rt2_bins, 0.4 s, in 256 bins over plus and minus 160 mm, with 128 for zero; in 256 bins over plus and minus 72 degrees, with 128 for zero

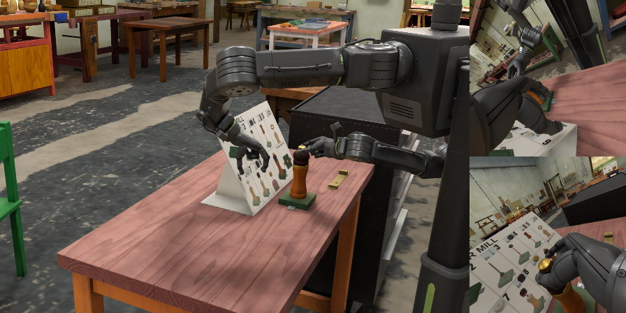R 401 104 176, 68 63 -37, 68 -74 0, 20, tips 13 16 104, 13 62 105, 5 36 62, -8 34 56, -18 33 50. L 384 300 152, -10 -8 -99, 38 92 -11, 50, tips 12 -8 105, 20 -70 105, 5 -71 105, -8 -34 56, -18 -33 51. Base. Camera -707 1139 690, 77 -54 -34, -57 -82 4

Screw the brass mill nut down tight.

0 128 129 128 128 128 156 193 128 128 128 128 128 128 128 128 128 128 128 128 128 128 128 128 128 128 128 128 128 96 128 128 128 128 128 128 128 128 128 128 128 128 128 128 128 128 128 128
